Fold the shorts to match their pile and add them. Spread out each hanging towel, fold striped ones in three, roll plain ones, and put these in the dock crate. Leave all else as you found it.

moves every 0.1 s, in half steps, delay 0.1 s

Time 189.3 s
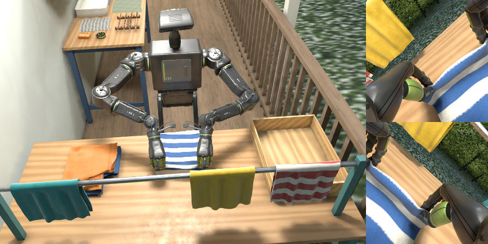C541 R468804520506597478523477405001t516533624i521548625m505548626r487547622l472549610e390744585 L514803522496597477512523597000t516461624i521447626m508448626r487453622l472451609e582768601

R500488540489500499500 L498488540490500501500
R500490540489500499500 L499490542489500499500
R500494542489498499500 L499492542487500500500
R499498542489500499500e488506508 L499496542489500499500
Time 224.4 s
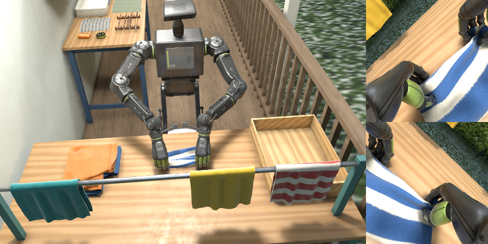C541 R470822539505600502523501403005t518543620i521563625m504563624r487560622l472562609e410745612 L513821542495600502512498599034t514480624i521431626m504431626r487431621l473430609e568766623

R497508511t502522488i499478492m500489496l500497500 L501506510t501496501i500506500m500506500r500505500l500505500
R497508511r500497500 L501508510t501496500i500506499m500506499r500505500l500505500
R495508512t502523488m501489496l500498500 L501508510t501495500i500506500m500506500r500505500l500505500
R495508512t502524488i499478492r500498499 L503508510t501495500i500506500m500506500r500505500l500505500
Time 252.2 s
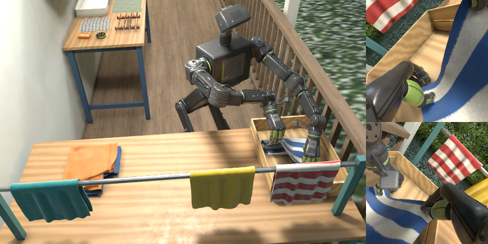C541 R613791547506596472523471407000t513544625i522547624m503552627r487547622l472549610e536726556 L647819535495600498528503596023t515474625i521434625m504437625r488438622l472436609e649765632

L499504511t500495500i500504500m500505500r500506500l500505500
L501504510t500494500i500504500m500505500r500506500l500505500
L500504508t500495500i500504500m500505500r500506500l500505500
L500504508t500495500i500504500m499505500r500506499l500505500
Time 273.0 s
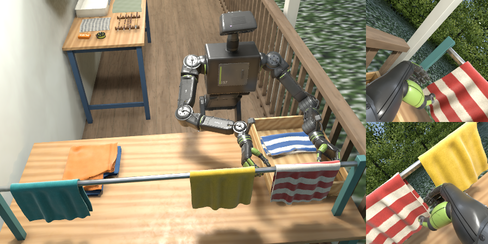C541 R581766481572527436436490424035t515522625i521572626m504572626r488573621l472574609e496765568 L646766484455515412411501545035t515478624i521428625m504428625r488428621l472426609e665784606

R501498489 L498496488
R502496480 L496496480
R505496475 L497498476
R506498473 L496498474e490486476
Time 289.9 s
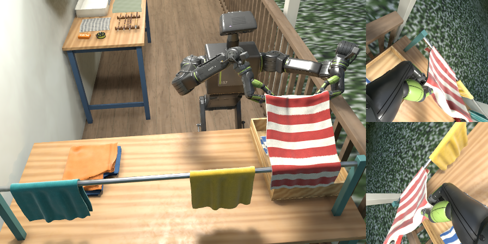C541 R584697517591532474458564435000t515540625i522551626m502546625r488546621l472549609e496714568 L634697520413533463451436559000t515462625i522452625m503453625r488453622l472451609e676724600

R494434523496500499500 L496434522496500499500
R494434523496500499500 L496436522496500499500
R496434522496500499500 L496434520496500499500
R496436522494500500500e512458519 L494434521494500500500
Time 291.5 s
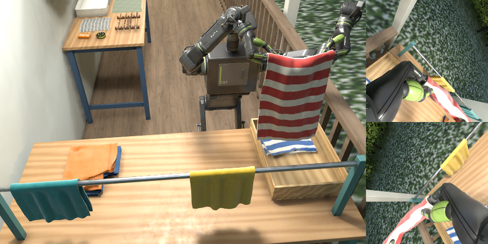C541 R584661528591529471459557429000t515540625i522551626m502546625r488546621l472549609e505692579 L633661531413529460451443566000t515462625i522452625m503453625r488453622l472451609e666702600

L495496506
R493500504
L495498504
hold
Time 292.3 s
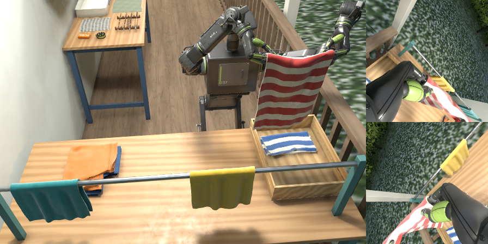C541 R583661529591529471459557429000t515540625i522551626m502546625r488546621l472549609e504692579 L633661532413529460451443566000t515462625i522452625m503453625r488453622l472451609e666702600

hold
hold
hold
hold
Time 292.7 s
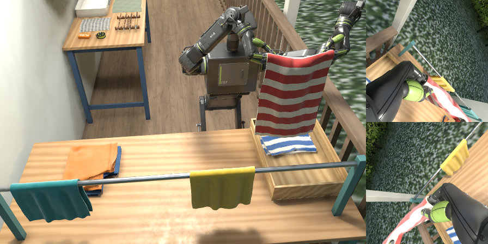C541 R583661529591529471459557429000t515540625i522551626m502546625r488546621l472549609e504692579 L633661532413529460451443566000t515462625i522452625m503453625r488453622l472451609e666702600

B498496500
B494488500
B488478500
R483494507 B483469500
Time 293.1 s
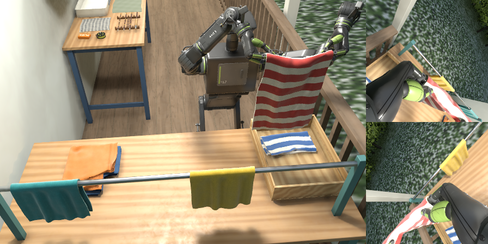C541 R580662530591530471459557429000t515540625i522551626m502546625r488546621l472549609e498692581 L629662533413529460451442565000t515462625i522452625m503453625r488453622l472451609e661702602

B479460500
B475452500
B472447500
B470443500
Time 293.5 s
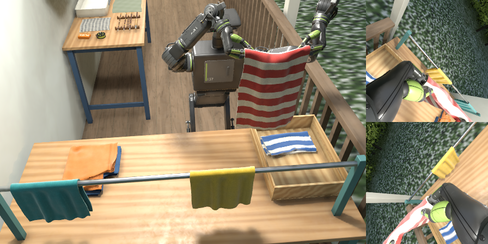C541 R557661540591529471459557429000t515540625i522551626m502546625r488546621l472549609e478692590 L607661543413529460451443566000t515462625i522452625m503453625r488453622l472451609e640702612

B470443500
B469442500
B470443499
B471446499
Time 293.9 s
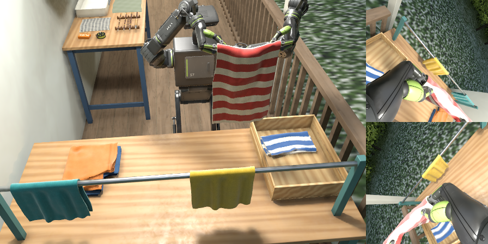C541 R531661552591529471459557429000t515540625i522551626m502546625r488546621l472549609e452692602 L581661555413529460451443566000t515462625i522452625m503453625r488453622l472451609e614702624

B474452500
B478457500
B482465500
B487475500
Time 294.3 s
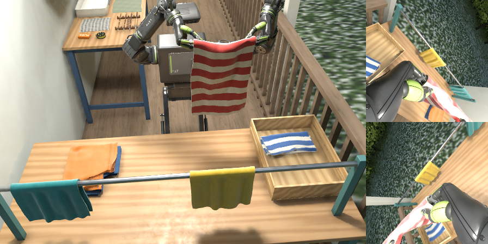C541 R511661561591529471459557429000t515540625i522551626m502546625r488546621l472549609e433692611 L560661564413529460451443566000t515462625i522452625m503453625r488453622l472451609e595702632

B492485500
hold
hold
hold
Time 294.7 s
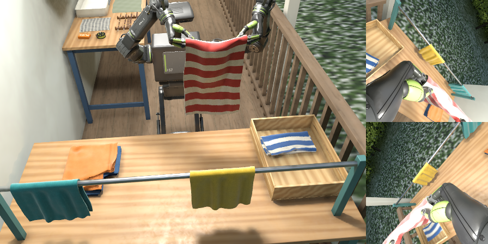C541 R508661563591529471459557429000t515540625i522551626m502546625r488546621l472549609e429692613 L557661565413529460451443566000t515462625i522452625m503453625r488453622l472451609e591702634

hold
hold
hold
hold
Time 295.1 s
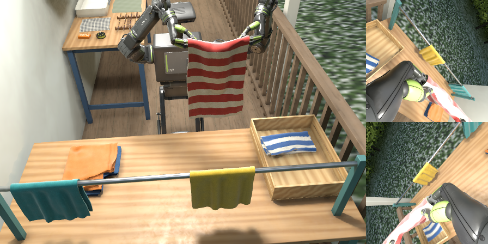C541 R508661563591529471459557429000t515540625i522551626m502546625r488546621l472549609e429692613 L557661565413529460451443566000t515462625i522452625m503453625r488453622l472451609e591702634

hold
hold
hold
hold
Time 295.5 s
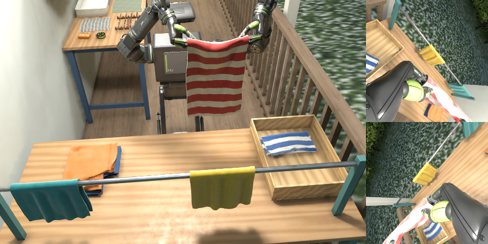C541 R508661562591529471459557429000t515540625i522551626m502546625r488546621l472549609e429692613 L558661565413529460451443566000t515462625i522452625m503453625r488453622l472451609e591702634

R492498502 L492498502
R486502494 L486502494
R476508482498500501500 L478508482497500499500
R465516469497500499500 L467516468
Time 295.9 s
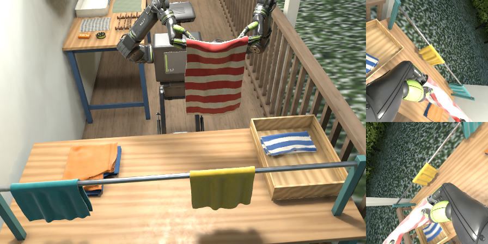C541 R506662561591529470459556428000t515540625i522551626m502546625r488546621l472549609e428693612 L556662563413529460451443566000t515462625i522452625m503453625r488453622l472451609e590703633

R458524459496500499500 L460522460496500499500
R457528455496500499500 L457526457
R457526455496500499500 L459528456496500501500
R460526458496500499500 L462528457496500501500
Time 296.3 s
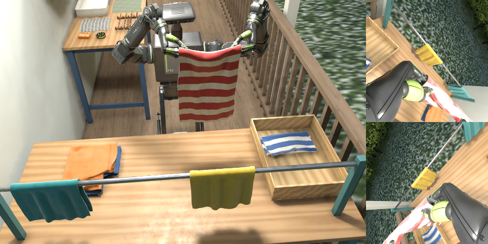C541 R497668550591528470459555427000t515540625i522551626m502546625r488546621l472549609e421700608 L547668553413528459451445567000t515462625i522452625m503453625r488453622l472451609e588707628

R462530457496500499500 L464530459496500499500
R461532456496502499500 L465530456496500499500
R463532455 L465532456494500500500
R465534454496500501500 L467536454
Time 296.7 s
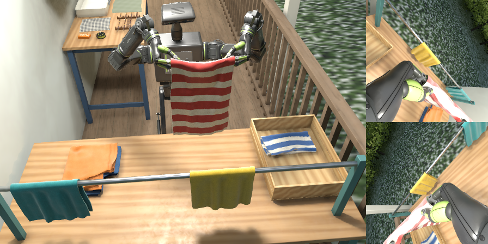C541 R490675540591527469459553426000t515540625i522551626m502546625r488546621l472549609e416707606 L540675543413527459451447569000t515462625i522452625m503453625r488453622l472451609e585712623

R467536454496500499500 L469536455496498499500
R469538455496500499500 L471536455496498499500
R471538455494500500500e485528492 L472536456494500500500
R473538454494502500500e482528497 L474540456494500500500
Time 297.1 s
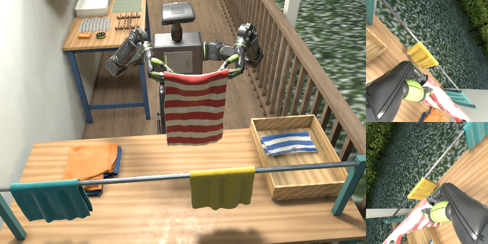C541 R483684529591526468459550424000t515540625i522551626m502546625r488546621l472549609e412714604 L534684532413526457450450571000t515462625i522452625m503453625r488453622l472451609e582717619

R476540455494502500500 L476540457494500500500
R476540457494500500500 L478540457494500500500e485522484
R476540457494500500500 L480542456494500500500e485520486
R478544457493500498500 L478544457494500500500
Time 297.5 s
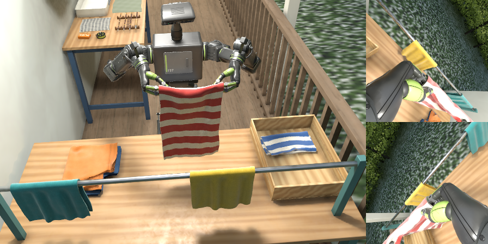C541 R478693519591524467459547422000t515540625i522551626m502546625r488546621l472549609e409720603 L529693522413524457451453573000t515462625i522452625m503453625r488453622l472451609e579722615

R480546456493500498500 L481544458494498500500
R481544458494502500500 L481546458494498500500
R483544457494502500500 L483546457494500500500
R485546459494500500500 L486546460494500500500
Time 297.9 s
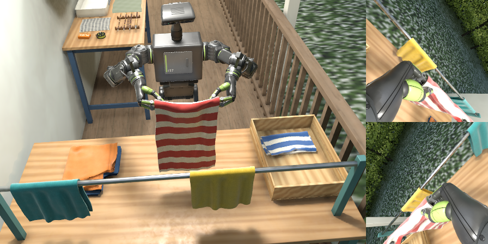C541 R474703509591522466459543420000t515540625i522551626m502546625r488546621l472549609e409727601 L524703512413522456451456575000t515462625i522452625m503453626r488453622l472451609e574727612

R486546460494500500500 L488546460494498500500
R490536468 L490536468496498499500
R493526479497502499500 L493526479496500499500
R498510492 L498510492
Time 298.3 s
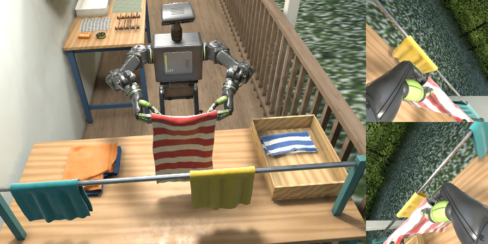C541 R472712501591521465459541418000t515540625i522551626m503546625r488546621l472549609e411731600 L522712504413521455450459577000t515462625i522452625m503453626r488453622l472451609e570731609

R498502501498500501500
L499496504
hold
hold
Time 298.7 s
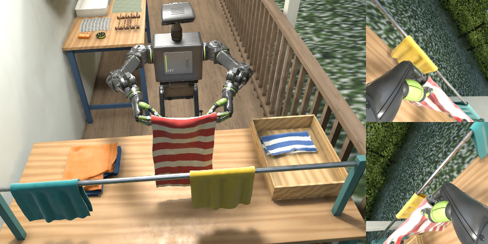C541 R472712501591521465459540418000t515540625i522551626m503546625r488546621l472549609e411732600 L522712504413521455450460577000t515462625i522452625m503453626r488453622l472451609e570732609

hold
R503498503
L503498503
R503496503
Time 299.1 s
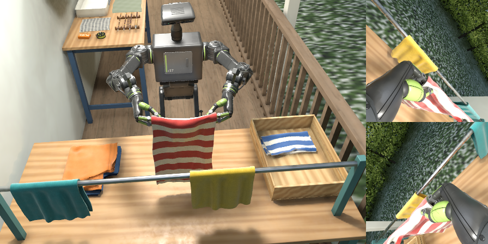C541 R472713500591521465459540418000t515540625i522551626m503546625r488546621l472549609e411732600 L522713503413521455450460577000t515462625i522452625m503453626r488453622l472451609e570732609

hold
hold
R499498504
hold
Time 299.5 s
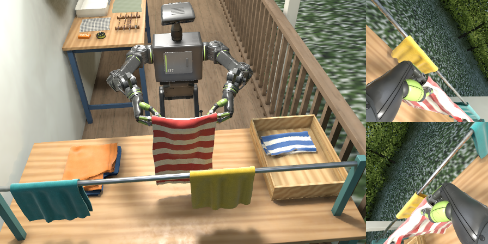C541 R472712500591521465459540418000t515540625i522551626m503546625r488546621l472549609e412732600 L522713503413521455450460577000t515462625i522452625m503453626r488453622l472451609e570732609

hold
hold
hold
hold
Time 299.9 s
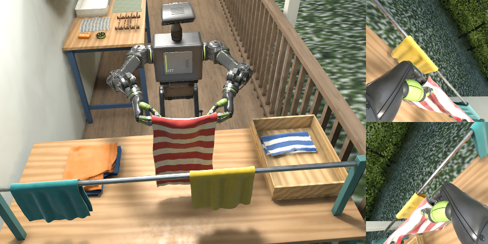C541 R472712500591521465459540418000t515540625i522551626m503546625r488546621l472549609e412732600 L522713503413521455450460577000t515462625i522452625m503453626r488453622l472451609e570732609

hold
hold
hold
hold
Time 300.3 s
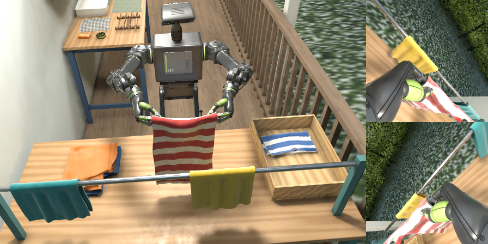C541 R472713500591521465459540418000t515540625i522551626m503546625r488546621l472549609e412732600 L522713503413521455450460577000t515462625i522452625m503453626r488453622l472451609e570732609

hold
hold
hold
hold
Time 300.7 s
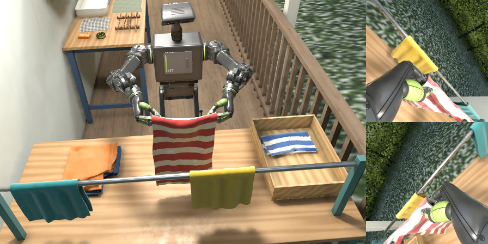C541 R472712500591521465459540418000t515540625i522551626m503546625r488546621l472549609e412732600 L522713503413521455450460577000t515462625i522452625m503453626r488453622l472451609e570732609

hold
hold
hold
hold
